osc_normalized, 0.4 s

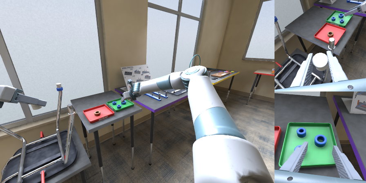R 799 -621 72, 76 -23 -61, -29 -96 0, 67. L 754 -87 248, 43 -65 -62, -84 -55 0, 36. Base. Camera 121 -68 477, 66 -66 -36, -71 -71 0

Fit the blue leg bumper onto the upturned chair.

[0.187, -0.063, -0.144, -0.008, -0.009, 0.000, 0.05, 0.000, 0.000, 0.000, 0.000, 0.000, 0.000, 1.00, 0.000, 0.000, 0.000]
